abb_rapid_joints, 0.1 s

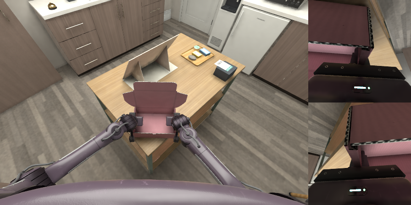R joints 3 13 -34 88 11 -56 27, 522 -108 827, 53 0 -85, 0 100 0, 9. L joints 12 28 -48 89 -3 -55 56, 519 127 827, 54 0 -84, 0 100 0, 9. Torso joints 861. Base. Camera 128 2 1562, 58 2 -82, 3 -100 0
T_ROB_R: MoveAbsJ [2.8,13.4,-34.3,87.6,11.5,-55.6,26.8], vmax, fine, tool0;
T_ROB_R: g_MoveTo 8.8;
T_ROB_L: MoveAbsJ [12.0,28.1,-48.1,89.4,-2.6,-55.0,56.1], vmax, fine, tool0;
T_ROB_L: g_MoveTo 8.9;
Set_torso [861.2];
Set_base [0.0,0.0,0.0];

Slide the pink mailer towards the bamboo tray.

T_ROB_R: MoveAbsJ [0.8,15.0,-33.1,91.7,10.7,-56.9,26.5], vmax, fine, tool0;
T_ROB_R: g_MoveTo 0.0;
T_ROB_L: MoveAbsJ [11.4,29.0,-49.4,93.1,-0.1,-57.8,56.3], vmax, fine, tool0;
T_ROB_L: g_MoveTo 0.0;
